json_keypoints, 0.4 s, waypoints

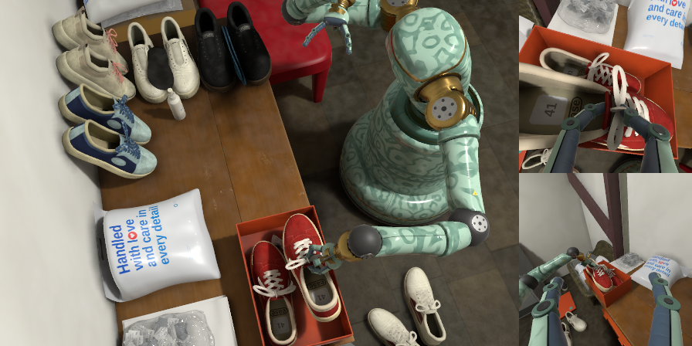R 382 2 431, 54 83 -14, 82 -56 -10, 83, tips 0 -50 96, 0 49 97. L 534 405 190, 61 -6 -79, 9 -98 15, 7, tips 0 16 96, 0 -2 95. Camera 655 619 1250, -6 -41 -91, -97 25 -5
{"right": {"points": [317.3, -97.6, 447.8, 339.7, 30.6, 436.2, 424.8, -26.8, 425.6], "thumb": [0.0, -49.5, 96.4], "index": [0.0, 49.0, 96.9]}, "left": {"points": [461.0, 412.2, 285.3, 535.4, 391.6, 192.4, 532.9, 418.0, 188.4], "thumb": [0.0, 15.9, 95.6], "index": [0.0, -1.9, 95.4]}}

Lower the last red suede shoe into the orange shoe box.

{"right": {"points": [317.2, -97.6, 447.8, 339.6, 30.6, 436.3, 424.7, -26.8, 425.6]}, "left": {"points": [453.3, 413.3, 233.0, 527.4, 391.4, 140.6, 525.4, 410.9, 136.6], "thumb": [0.0, -14.9, 73.8], "index": [0.0, 32.2, 55.3]}}
